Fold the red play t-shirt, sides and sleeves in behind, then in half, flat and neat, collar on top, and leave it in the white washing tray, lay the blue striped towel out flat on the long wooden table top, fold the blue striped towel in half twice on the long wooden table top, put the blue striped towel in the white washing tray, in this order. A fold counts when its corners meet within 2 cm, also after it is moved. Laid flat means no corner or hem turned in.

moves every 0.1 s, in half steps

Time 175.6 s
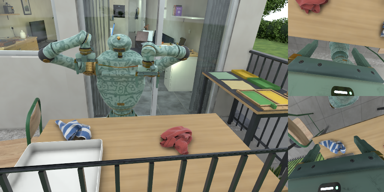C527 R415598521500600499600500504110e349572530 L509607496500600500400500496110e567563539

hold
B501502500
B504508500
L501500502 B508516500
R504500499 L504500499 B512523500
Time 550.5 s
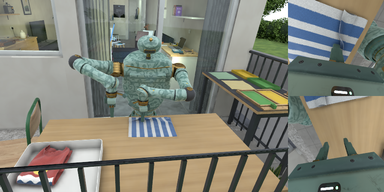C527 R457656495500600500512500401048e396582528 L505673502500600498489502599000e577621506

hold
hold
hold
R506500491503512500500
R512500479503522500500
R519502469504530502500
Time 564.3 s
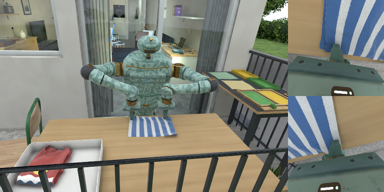C527 R487673508500600508400500496000e420590507 L544673513499600500400499496000e616608517

L513502501e510508507
L513502501e510504507
L516502501e512502509
L516502501
L513502501
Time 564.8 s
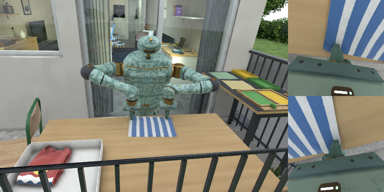C527 R487673508500600508400500496000e420590507 L547673513499600500400499496000e619609519

L510502500
hold
L506502501
L503502500
hold
hold
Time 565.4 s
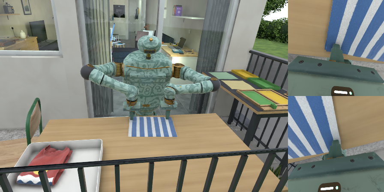C527 R487673508500600508400500496000e420590507 L549673513499600500400499496000e621609520

R498504501
R498496501 L500492500
R500486500 L500484500
R499476498 L498478501
R500470497500500500510 L497474500499500498510
R504474485 L490476497
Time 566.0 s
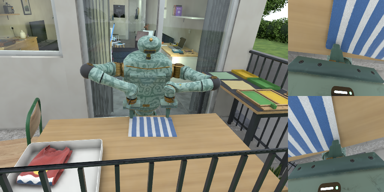C527 R486669508500600509400500496000e419588508 L549670513500600500400500496000e620606520

R507478472500500500512 L482480496500500500515
R511480455 L475482496498502501500
R515480442498500501509 L466482495496502501509
R519482431 L461484494
R522484429497500500509 L457486492497502500510
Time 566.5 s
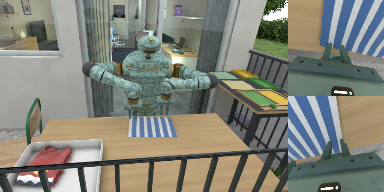C527 R490663495499600508400500496027e424586507 L541664511500600498400500497027e613601515

R523490436 L460490492497502500500
R527492445497500500503 L462494496497500500503
R532498456 L465498496
R538502464497500500503 L469500495500500500503
R546504468497500500500 L470502497e476510488
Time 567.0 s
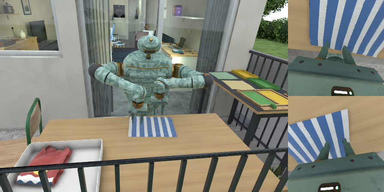C527 R498662481500600507400500496042e434587503 L531663509501600497400501497043e603599510

R555506470497500500504 L470504497500500503503
R561508475496502501500 L470506497
R562508477496502501503 L473506497500500500503
R561508478 L475506496
R556506481496500498503 L478506497500500500503
